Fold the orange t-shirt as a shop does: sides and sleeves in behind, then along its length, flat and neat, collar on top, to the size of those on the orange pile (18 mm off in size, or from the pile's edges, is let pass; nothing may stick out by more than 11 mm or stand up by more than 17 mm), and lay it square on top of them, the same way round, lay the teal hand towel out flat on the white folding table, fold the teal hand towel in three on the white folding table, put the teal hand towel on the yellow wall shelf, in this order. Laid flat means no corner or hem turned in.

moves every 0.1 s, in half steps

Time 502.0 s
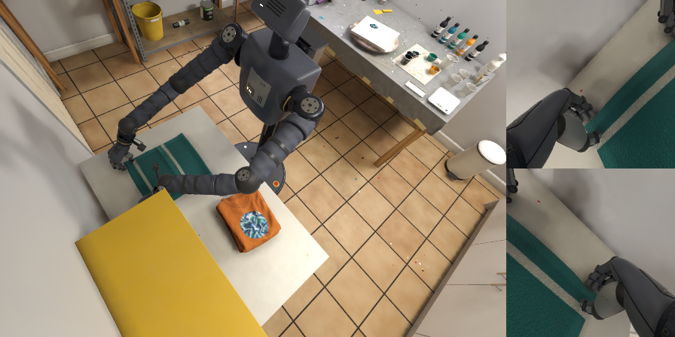C563 R386759368504600504432505427023t515527625i521564626m504565626r488565622l472569609e440710454 L424760320505600502589495546024t515473624i521434625m504434625r488433621l472432609e519681322

R505502504t500505500i500494500m500494500r500494500l500495500 L503502502t500496500i500504500m500505500r500504500l500505500
R505502504t500505500i500494500m500494500r500494500l500495500 L505502504i500504500m500505500r500504500l500505500
R505502504t501505500i500493500m500494500r500494500l500495500 L505502504t500497500i500504500m500505500r500505500l500505500
R503502502t501506500i500493500m500494500r500494500l500495500 L503502502t501497500i500504500m500505500r500504500l500505500
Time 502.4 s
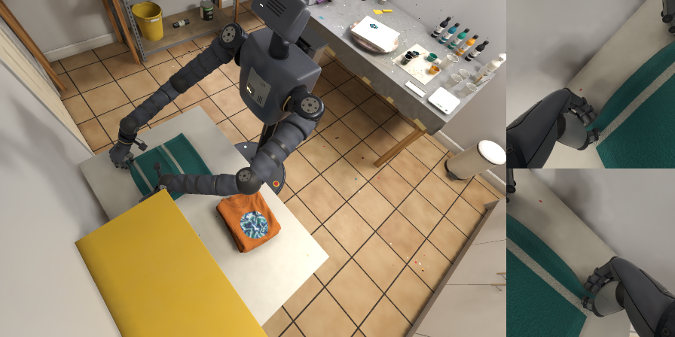C563 R387759369504600504432505427011t514532625i521557626m504557626r487558622l472562609e440711456 L425760321505600502589495546015t514469624i521439625m504440625r488439621l472438609e520680321

R503502502t501506499i500493499m500494499r500494500l500495500 L503502502t501497500i500504500m500505500r500505500l500505500
R504502505t501506500i500492499m500493499r500494500l500495500 L505502504t501497501i500505500m500505500r500505500l500505500e501492496
R504502505t501506500i500493499m500494500r500494499l500495500 L505502504t501497501i500505500m500505500r500505500l501505500
Rt501506500i500493498m500494500r500494499l501495500 L503502502t501497501i500505500m500505500r500505500l501505500
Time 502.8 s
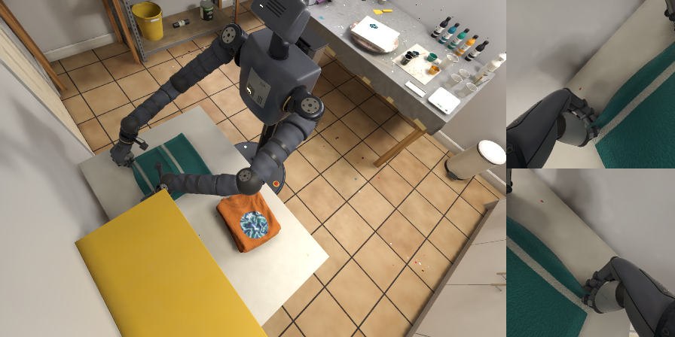C563 R388759370504600504432505427003t514535626i521553626m504552627r487550622l472556609e440711457 L426759321505600502589495546005t514465624i521444626m504446626r488445622l472445609e520679320

Rt501510497i499492497m500496498l501492500 Lt501495500i500505500m500506500r500505500l500505500
Rt503526490i498484494m501491495 Lt501494500i500506500m500506500r500505500l500505500
Rt505539481i497477489m501487493 Lt501493500i500507499m500507499r500505500l500504500
Rt506542477i498474487m502486492 Lt501496499m500504498r500504500
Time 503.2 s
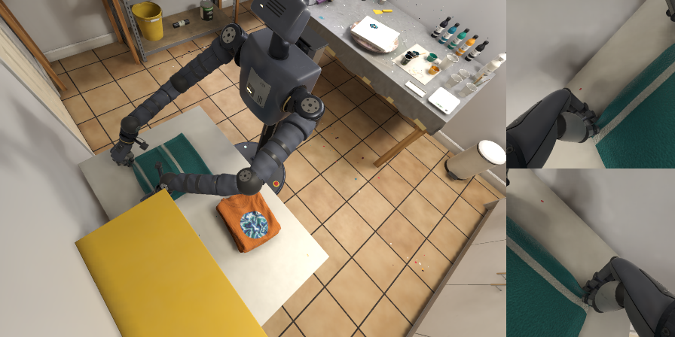C563 R388759370504600504432505427000t514536625i520551626m502551626r487547621l473549609e440711457 L426759321504600502589495546002t515464626i521447627m504448628r488451622l472450609e520679320

Lt502480493i499512496m501509496
Lt504465485i498519492m501513493
Rm503489494 Lt506456476i497524488m502516491
hold
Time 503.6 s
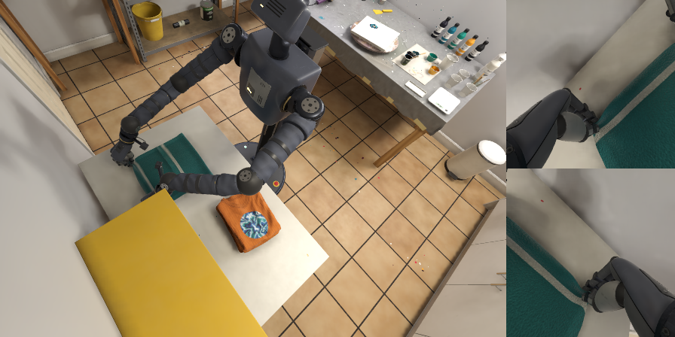C563 R388759370504600504432505427000t516537625i521552626m506550626r487547621l473549609e440711457 L426759321505600502589495546000t515462625i521448626m502452626r488453622l472451609e520679320

hold
Lm503512493
hold
R503500500 L500502500
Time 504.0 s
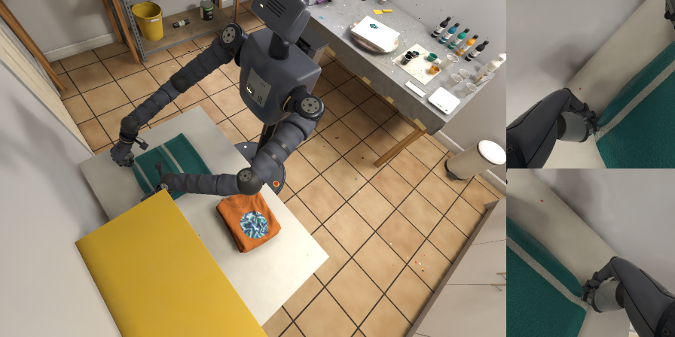C563 R388759370504600504432505427000t518537625i521552626m508550626r487547621l473549609e440711457 L426759321505600502589495546000t516461625i522448626m504451626r488453622l472451609e520679320

R504496501 L502498501
R505490504 L503490502
R508480506 L506480505
R511474509 L511474509
